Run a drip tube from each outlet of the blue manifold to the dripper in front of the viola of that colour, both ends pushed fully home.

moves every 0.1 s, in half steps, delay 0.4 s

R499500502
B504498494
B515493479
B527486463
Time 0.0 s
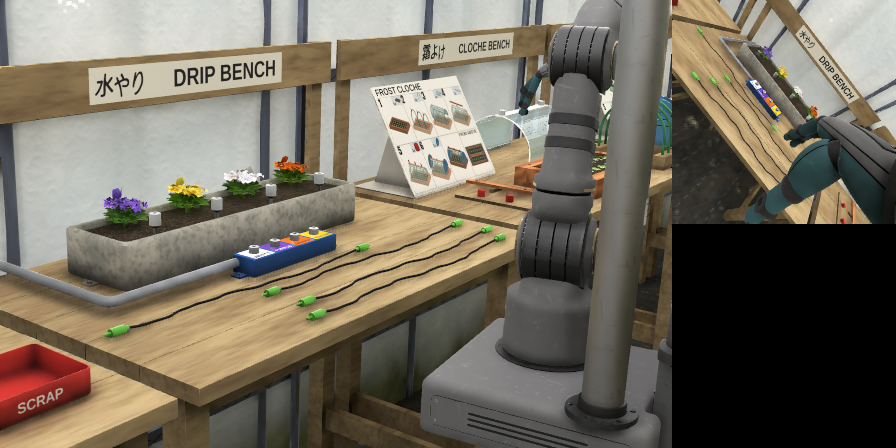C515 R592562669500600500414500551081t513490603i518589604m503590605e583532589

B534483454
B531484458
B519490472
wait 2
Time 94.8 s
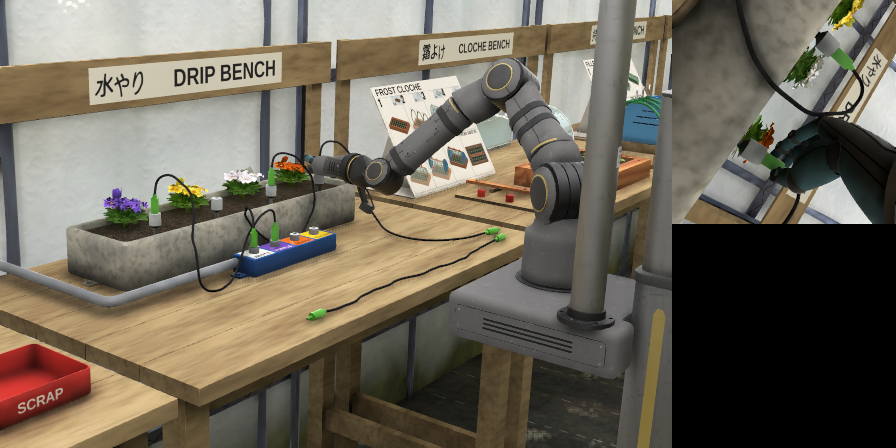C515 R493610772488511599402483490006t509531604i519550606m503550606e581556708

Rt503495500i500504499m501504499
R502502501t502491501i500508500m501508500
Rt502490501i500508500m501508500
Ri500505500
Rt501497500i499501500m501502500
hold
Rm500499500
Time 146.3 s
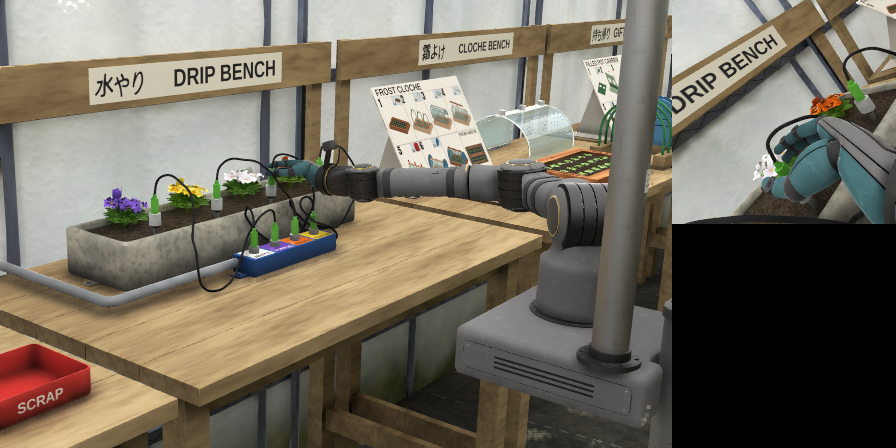C515 R469607742400508502502503600029t512519605i520560605m505560605e586598683

R603460438
R601458431e616464471
R602458433
R603458435
R599458437
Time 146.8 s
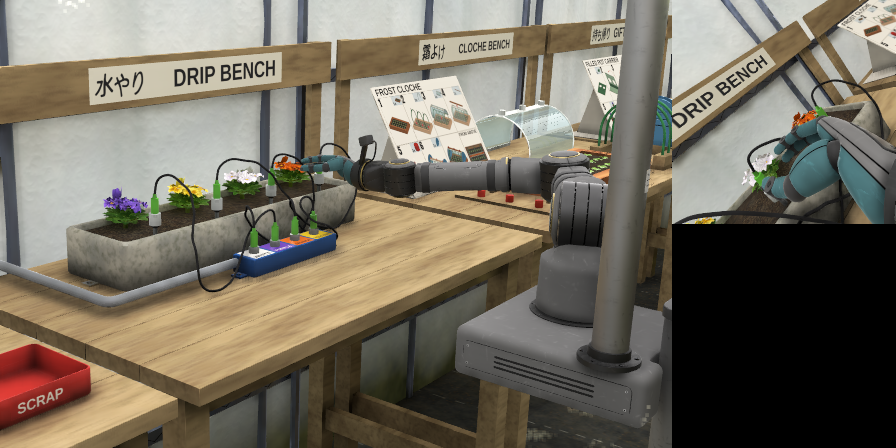C515 R488603737400508503503503600029t512519605i520560605m505560605e605594683

R587464446
R569470457
R540482475
R516492489
hold
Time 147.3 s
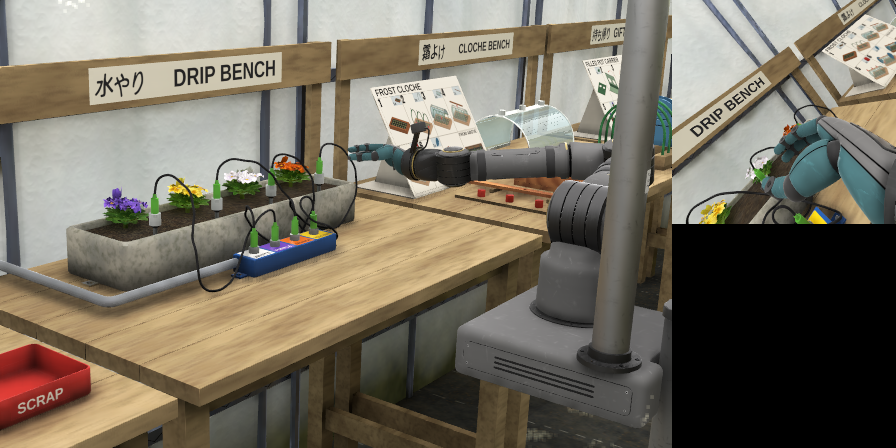C515 R513593721400508503503503600029t512519605i520560605m505560605e634584672

hold
hold
hold
R500500500
hold
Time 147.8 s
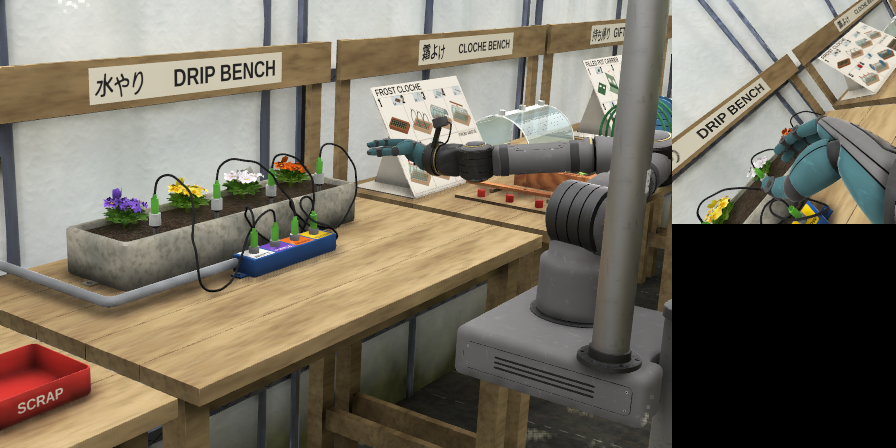C515 R518590717400508502502503600029t512519605i520560605m505560605e639581667

hold
hold
hold
hold
hold
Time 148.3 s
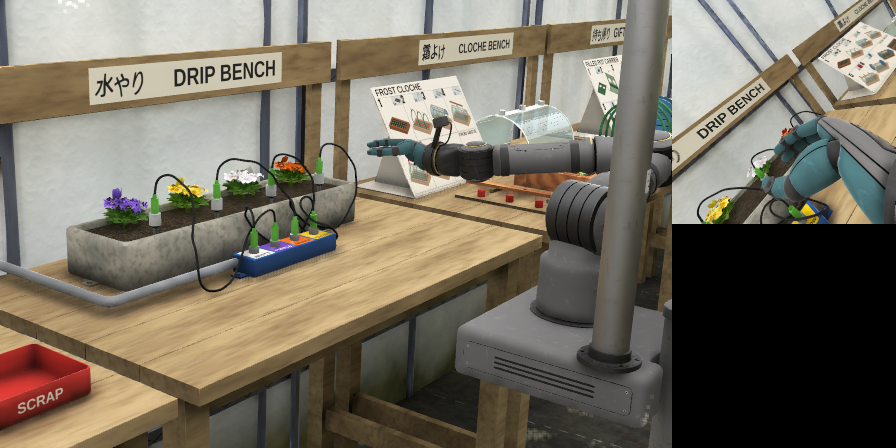C515 R518590717400508502502503600029t512519605i520560605m505560605e639581667

hold
